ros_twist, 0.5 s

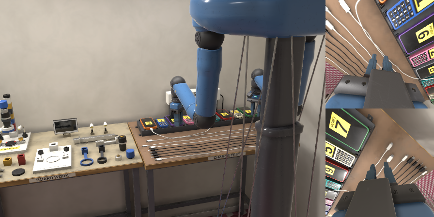R 419 -206 908, 0 0 -100, -71 -70 0, 26. L 422 252 906, 0 0 -100, 70 -72 0, 21. Base. Camera -1218 744 1608, 91 -23 -34, -25 -97 -3

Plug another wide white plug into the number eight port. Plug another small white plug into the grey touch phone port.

right_twist: {linear: {x: -0.001, y: 0.000, z: 0.000}, angular: {x: 0.00, y: 0.00, z: 0.00}}
right_gripper: {position: 0.026}
left_twist: {linear: {x: 0.000, y: 0.000, z: 0.000}, angular: {x: 0.00, y: 0.00, z: 0.00}}
left_gripper: {position: 0.021}
cmd_vel: {linear: {x: 0.000, y: -0.003}, angular: {z: -0.001}}
